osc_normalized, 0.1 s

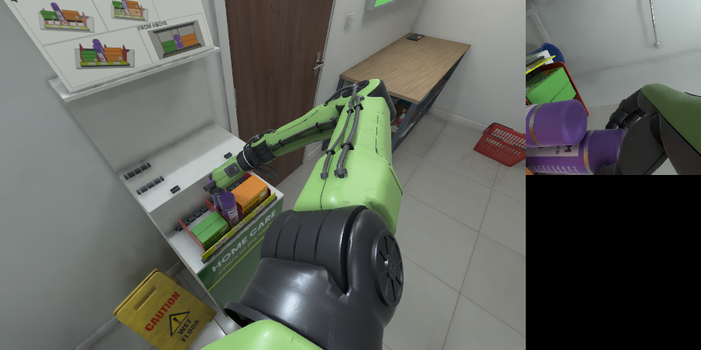R 445 -410 1013, 64 -8 -77, 25 96 10, 43, tips 16 15 124, 24 73 125, 7 74 125, -10 43 56. Base. Head -62 48. Camera 87 -71 1580, 32 -59 -74, -88 -47 0

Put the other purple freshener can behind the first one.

[-0.002, 0.000, -0.057, 0.000, 0.000, 0.000, 0.40, 0.000, 0.000, 0.000, 0.000, 0.000, 0.000, 0.000, 0.000, 0.000, 0.000, 0.000, 0.000, 0.000, 0.000, 0.000, 0.000, 0.000]
